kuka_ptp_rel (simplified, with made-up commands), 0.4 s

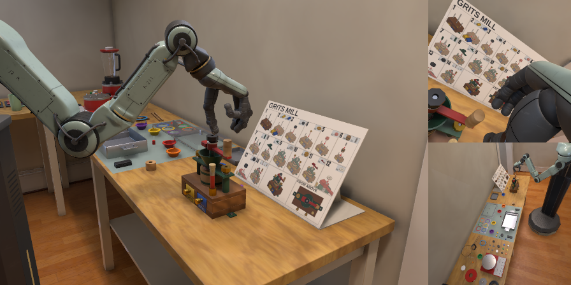R joints 99 32 107 14 -104 -16, 49 -608 1055, 0 0 -100, 25 -97 0, 39, tips 20 27 149, 31 85 150, 8 85 150, -13 48 80. Torso joints 661. Base. Camera -849 -451 1327, 94 -13 -33, -14 -99 0

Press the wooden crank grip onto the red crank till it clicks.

PTP_REL {A1 -1.59, A2 -0.85, A3 -2.42, A4 -1.12, A5 3.43, A6 0.27}
GRIP(39.5)
